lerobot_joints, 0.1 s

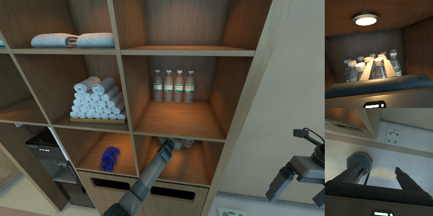R joints -21 114 20 138 -77 72 -125, 384 -385 1204, 0 0 -100, 0 -100 0, 128. L joints 30 -3 -28 74 -36 -14 46, 859 -32 1087, 95 -31 3, -31 -95 -1, 32. Torso joints 886. Base. Head 6 29. Camera 147 6 1638, 87 9 -48, 10 -99 0
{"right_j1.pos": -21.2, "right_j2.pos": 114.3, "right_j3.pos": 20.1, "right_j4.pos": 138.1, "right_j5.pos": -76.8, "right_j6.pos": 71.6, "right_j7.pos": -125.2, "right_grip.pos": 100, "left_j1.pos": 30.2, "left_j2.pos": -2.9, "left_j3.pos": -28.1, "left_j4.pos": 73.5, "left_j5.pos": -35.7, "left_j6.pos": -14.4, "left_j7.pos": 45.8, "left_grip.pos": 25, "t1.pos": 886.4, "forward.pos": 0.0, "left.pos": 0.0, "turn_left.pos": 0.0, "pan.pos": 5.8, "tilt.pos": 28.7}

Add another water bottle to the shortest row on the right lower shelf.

{"right_j1.pos": -21.2, "right_j2.pos": 114.3, "right_j3.pos": 20.1, "right_j4.pos": 138.2, "right_j5.pos": -76.8, "right_j6.pos": 71.6, "right_j7.pos": -125.2, "right_grip.pos": 100, "left_j1.pos": 30.2, "left_j2.pos": -3.5, "left_j3.pos": -26.9, "left_j4.pos": 72.4, "left_j5.pos": -36.8, "left_j6.pos": -12.9, "left_j7.pos": 45.9, "left_grip.pos": 18, "t1.pos": 886.6, "forward.pos": 0.0, "left.pos": 0.0, "turn_left.pos": 0.0, "pan.pos": 5.7, "tilt.pos": 28.7}
